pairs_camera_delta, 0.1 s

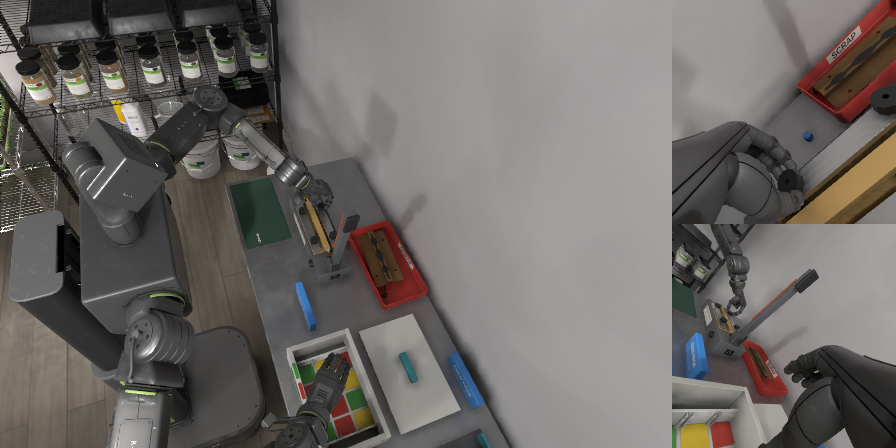R -22 343 912, 11 20 97, 37 -92 15, 81, tips 13 -11 103, 18 89 104, 3 89 105, -11 90 102, -24 88 86. L -50 -60 1341, -7 59 80, -94 23 -25, 16, tips 12 -25 104, 21 -54 105, 4 -54 105, -8 -34 53, -17 -33 48. Base. Camera 1978, 7 -59 -80

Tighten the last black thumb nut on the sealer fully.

R: position x=+0 y=+0 z=+0 thumb thumb_x=+0 thumb_y=+0 thumb_z=+0 index index_x=+0 index_y=+0 index_z=+0 middle middle_x=+0 middle_y=+0 middle_z=+0 ring ring_x=+0 ring_y=+0 ring_z=+0 little little_x=+0 little_y=+0 little_z=+0 | L: position x=+0 y=+0 z=+0 rotation rx=+0.0 ry=+0.0 rz=+0.0 grip=-15 thumb thumb_x=+3 thumb_y=-23 thumb_z=-9 index index_x=-3 index_y=+14 index_z=-4 middle middle_x=+0 middle_y=+12 middle_z=-5 ring ring_x=+0 ring_y=+0 ring_z=-2 little little_x=+0 little_y=+0 little_z=-2 | base forward=+0 left=+0 turn_left=+0.0
